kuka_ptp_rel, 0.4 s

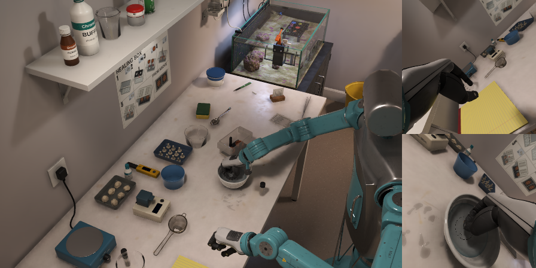R joints 59 23 -54 94 15 -92 69, 603 -157 20, 0 0 -100, 93 -37 0, 0, tips 15 38 123, 17 52 124, 7 43 66. L joints 93 74 -79 108 70 -39 22, 599 324 197, 30 -11 -95, -89 33 -32, 9, tips 15 -30 124, 15 -64 125, 7 -44 74. Torso joints 212. Base. Camera 530 1102 1288, 12 -77 -63, -99 -14 -2

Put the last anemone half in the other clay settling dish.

R: PTP_REL {A1 0.44, A2 0.10, A3 0.33, A4 0.85, A5 0.37, A6 -1.07, A7 -0.21}
R: SET_middle({middle_x 0.0, middle_y 1.1, middle_z -1.7})
L: PTP_REL {A1 0.01, A2 0.16, A3 0.02, A4 0.19, A5 -0.03, A6 0.02, A7 0.06}
L: GRIP(8.8)
